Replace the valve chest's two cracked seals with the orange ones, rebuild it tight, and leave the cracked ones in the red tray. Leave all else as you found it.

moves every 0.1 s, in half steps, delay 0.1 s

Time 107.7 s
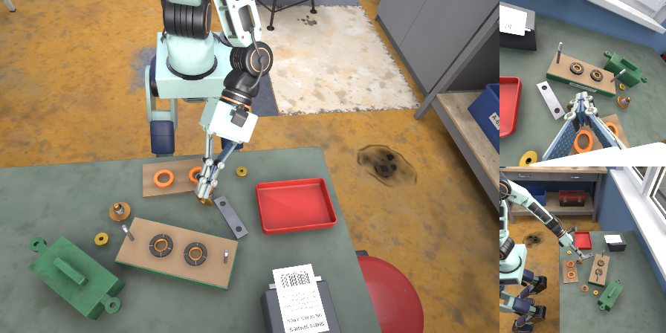C556 R489645331470566431415448487000e474529418

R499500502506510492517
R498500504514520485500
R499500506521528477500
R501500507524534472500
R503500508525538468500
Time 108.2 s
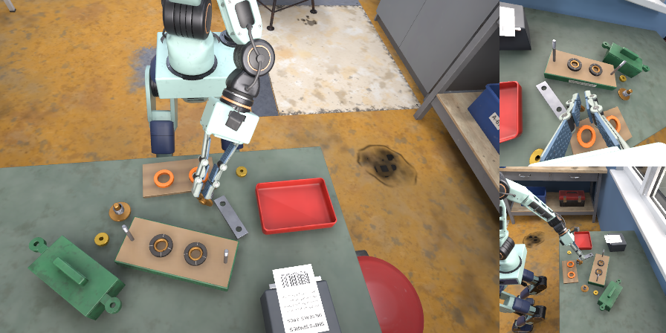C556 R489645332469575441409458495017e474528420

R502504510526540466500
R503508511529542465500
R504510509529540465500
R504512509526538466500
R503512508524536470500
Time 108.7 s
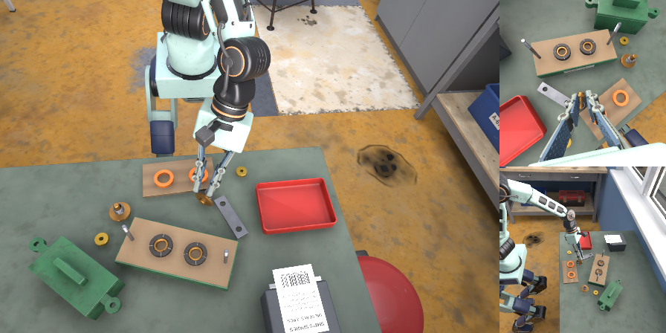C556 R490646334479594473404486524017e470529416

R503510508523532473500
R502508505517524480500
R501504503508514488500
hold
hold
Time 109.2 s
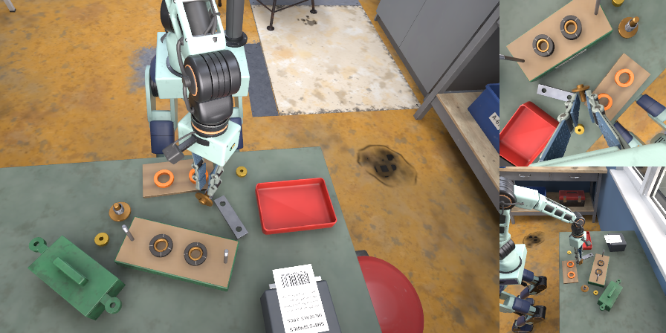C556 R491648336496600492411500546017e464532409

hold
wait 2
R504506505500502500500
R507512508500506500500
R504518505
R500522500
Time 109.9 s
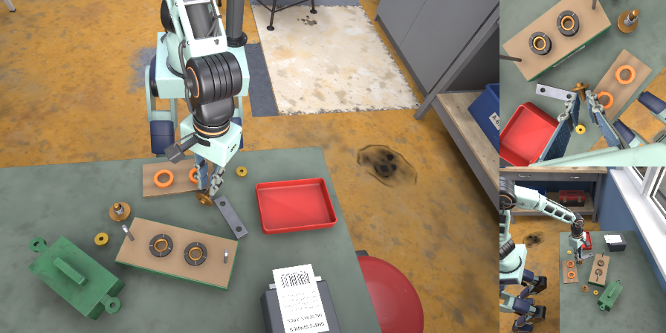C556 R492650337495600492413500548017e464532409

R501524498
R501522498
R499518497
R498512499
R500506500
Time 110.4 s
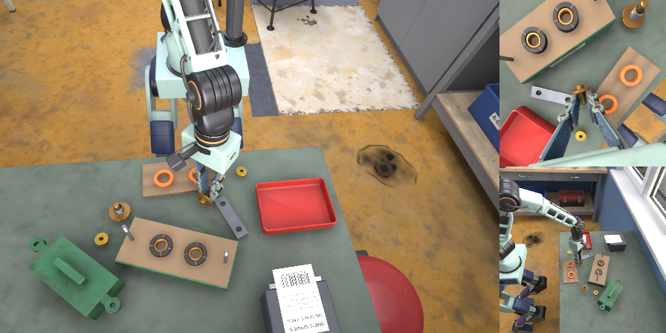C556 R491655336495600492413500549017e464533405

R500504500500500500483
hold
hold
R500504500
hold
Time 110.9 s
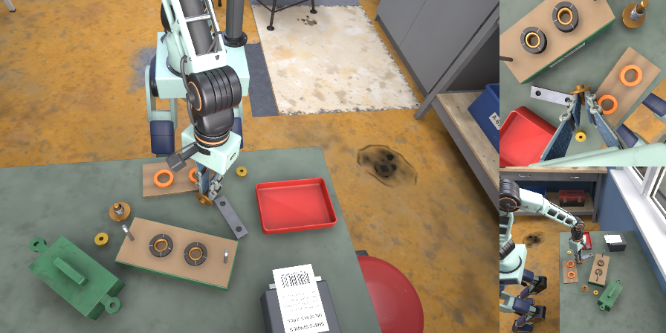C556 R491655336495600492413500549011e464534405

hold
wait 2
R500494500
R500486500
R500478500500498500500
R500476500
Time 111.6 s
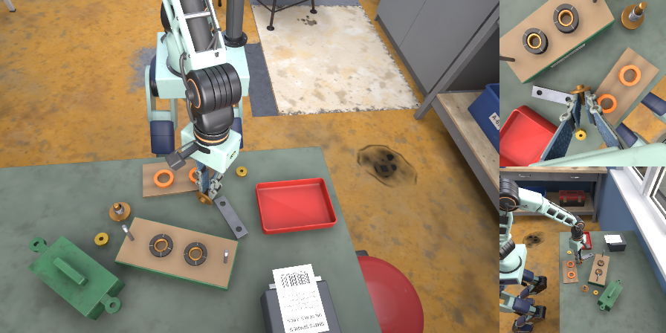C556 R491653336496600492413500548011e464533406

R500476500500498500500e495494513
R500476500497494501500
R498478499495484504500
R498480499494474508500
R496482495490460515500
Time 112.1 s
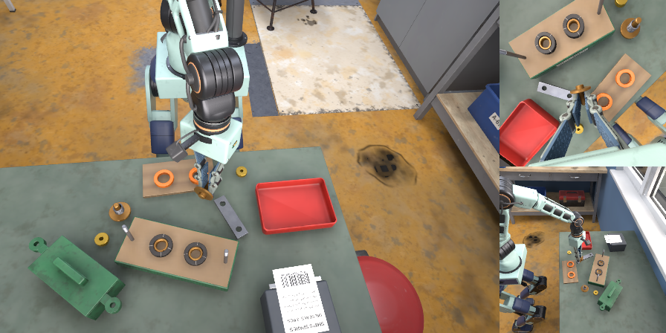C556 R491647336494599490408499540011e464531410

R492484494487446520500
R492486494486434527500
R492488494485426533500
R491490491487420538500
R492492489489418544500
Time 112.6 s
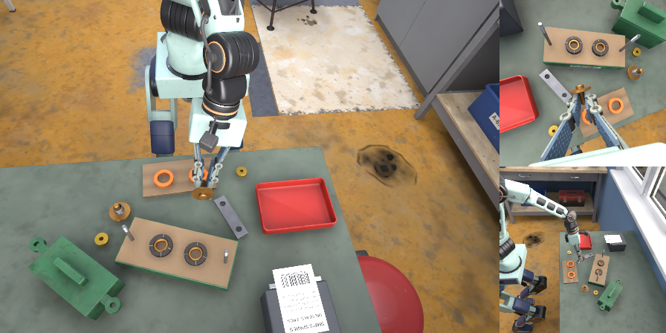C556 R489644334483594471404477484011e469529418

R493494487491418552500
R494494486493420557500
R494494486496424561500
R494496486498426566500e498506477
R497500485502430571500e497510458
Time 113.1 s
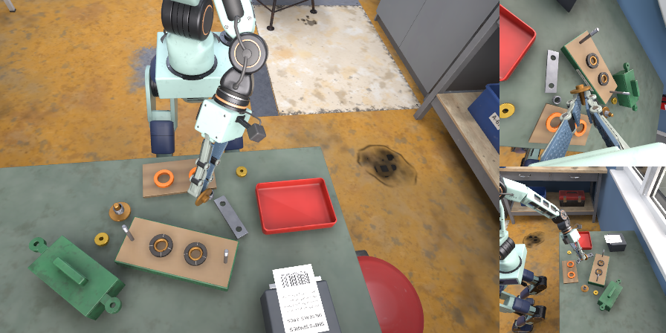C556 R487642331469579447462439431011e472528421

R497502483505434574500e501516445
R501504485506440575500
R503508486506446575500
R503512486508452576500
R501514489510460573500
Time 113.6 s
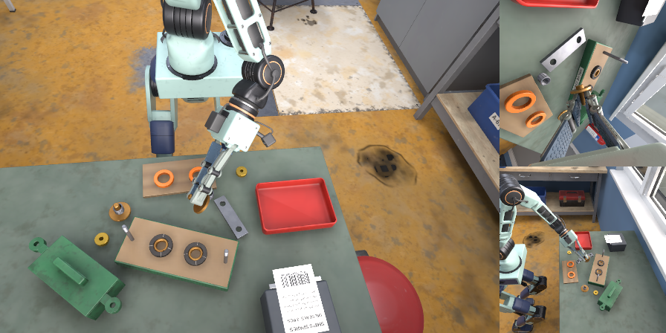C556 R486644327456556430549449429011e473533406

R502516492509468565500
R502518492509474556500
R501518494507480544500e522538448
R502516496504486531500e516532459
R501516498503492520500
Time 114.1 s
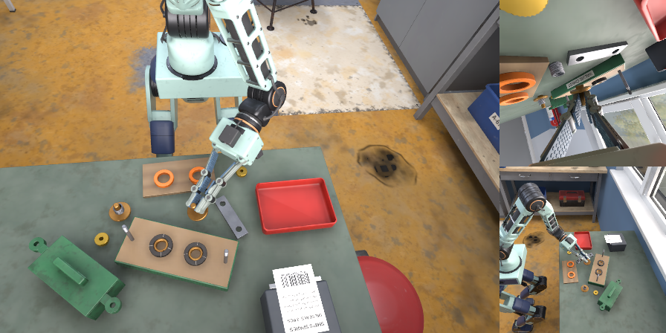C556 R487648325451538421583490445011e480543388

R501514498503496513500
R498512499
R500512500501500503500
R500510500501500503500
R500508500501500503500
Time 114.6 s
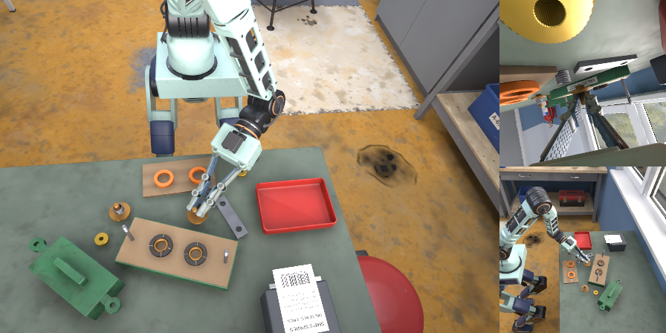C556 R487652324451535420585499447011e483548382

hold
hold
R500500500
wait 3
R500506500
R500514500
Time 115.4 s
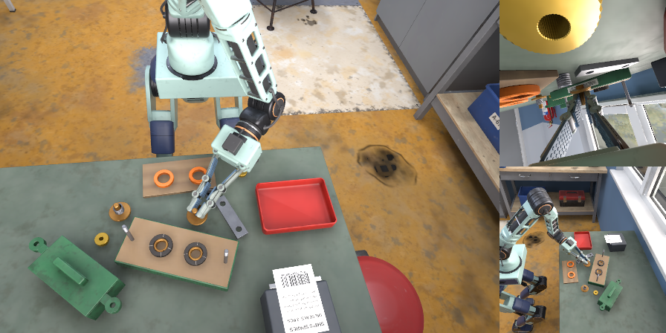C556 R487653324450534420585500447011e484549381

R500516500
R502512501
R502508501
R500506500500500500521
hold
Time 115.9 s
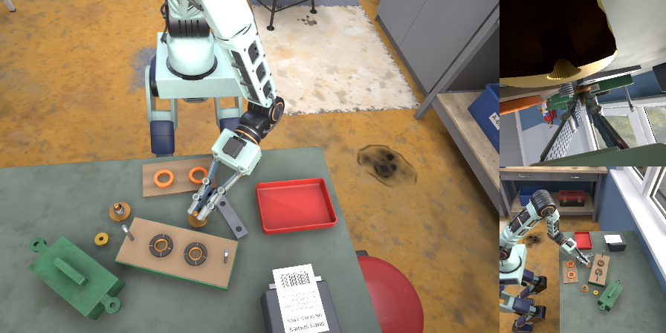C556 R487656324450534420585500447011e485552378

hold
hold
hold
hold
R499488502
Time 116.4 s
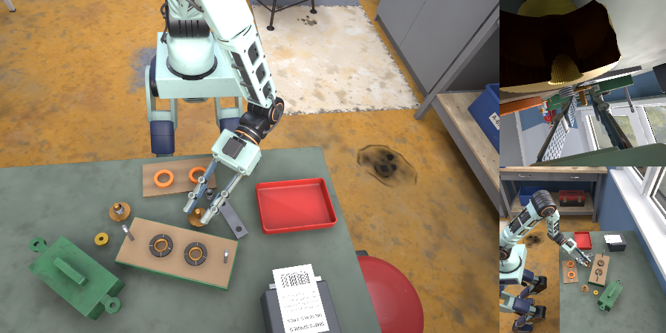C556 R487656324450534420585500447032e485553378

R499474502501500498500
R502464501
R504462502500500496500
R503462504502504487500
R503462508506510476500
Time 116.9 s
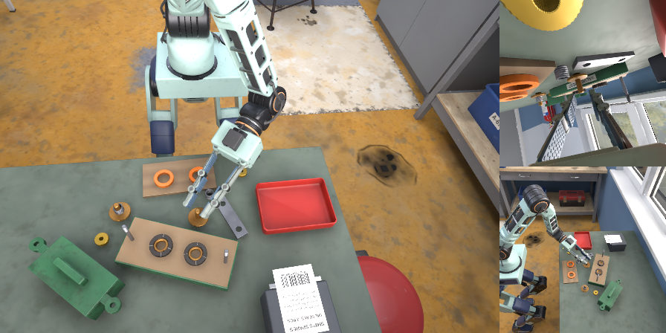C556 R487649325451536421585498447032e483546385

R505468512510520458500
R506476514514532442500
R506486519519544429500
R509494522523550420500
R511500523524554418500
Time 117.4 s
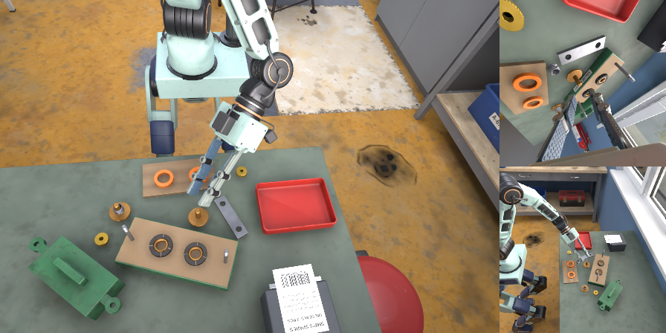C556 R488643329457568441556469423032e474532408

R511504522525556425500
R511510519526554441500e471498503
R507514517528550454500
R503518517529546465500
R502518514527542473500
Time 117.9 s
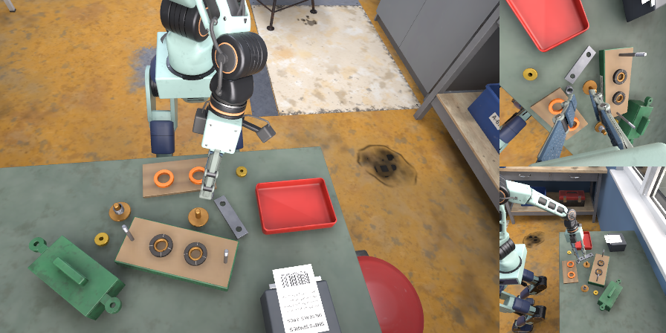C556 R492644334484595474492473404032e467529417

R501518512524538479500
R499516511523534482500
R500514509519528485500
R501512507516524486500
R500506504509514491500
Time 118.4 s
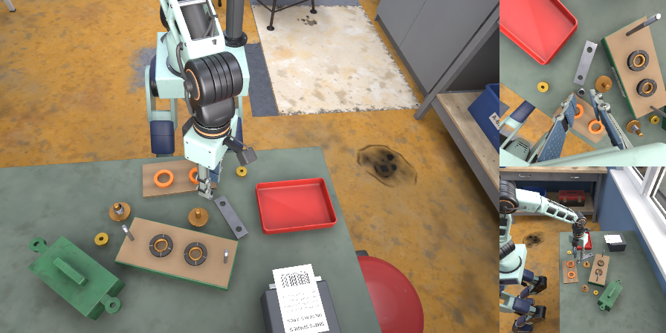C556 R492648337498600497459496409032e460533406

R499502502
hold
hold
hold
R500510500
R500522500
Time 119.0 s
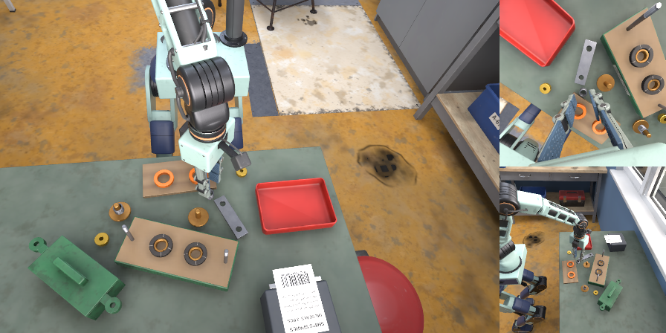C556 R492649337500600500455500411032e458534405

R500532500
R500532500
R500526500
R500518500
R500510500
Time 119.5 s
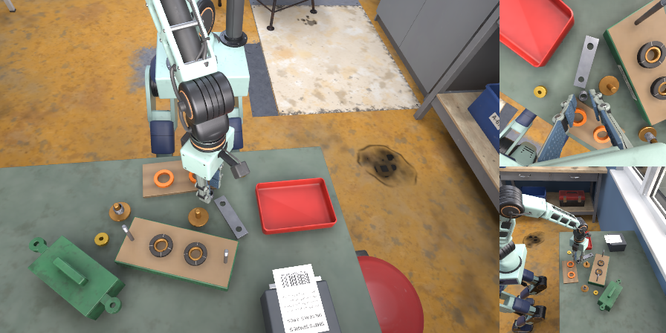C556 R492656337500600500455500411032e458536401

hold
hold
R500500500500500500480
hold
hold
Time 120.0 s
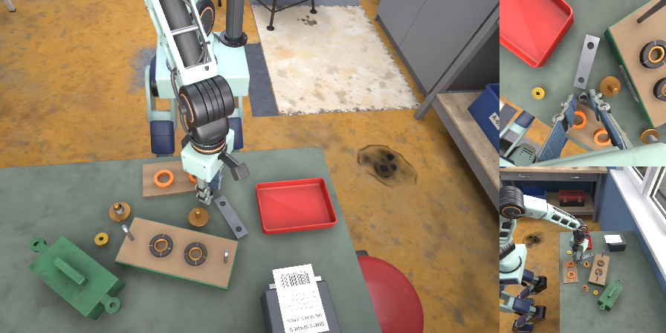C556 R492657337500600500455500411030e458537400

hold
hold
hold
R500500500500500500490
hold
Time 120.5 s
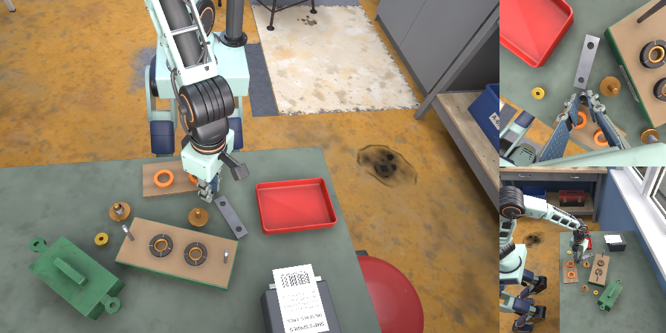C556 R492657337500600500455500411020e458537400

hold
hold
hold
R500488500
R500474500
R497454496
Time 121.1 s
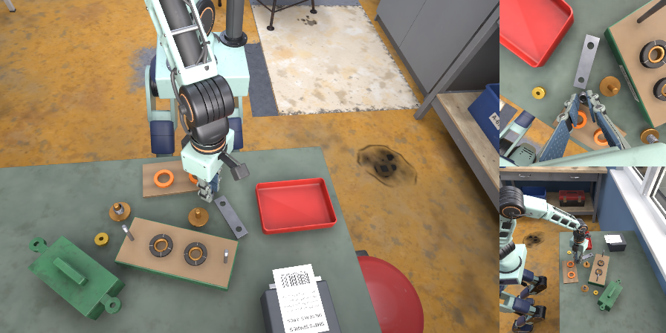C556 R492656337500600500455500411019e458536400

R497442489
R489450474
R483468455
R478490446e479522462
R480502447e478526460
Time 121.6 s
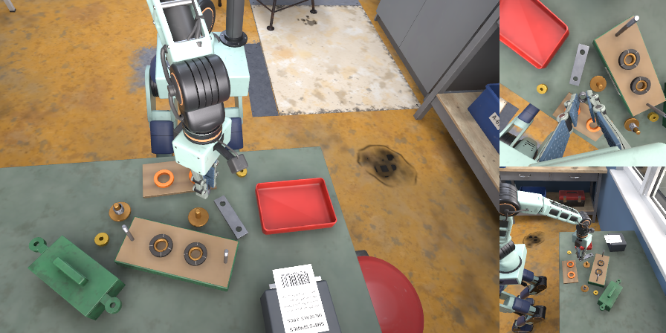C556 R490644332500600500455500411019e458535403

R486504461
R491502478
R497500489
hold
hold
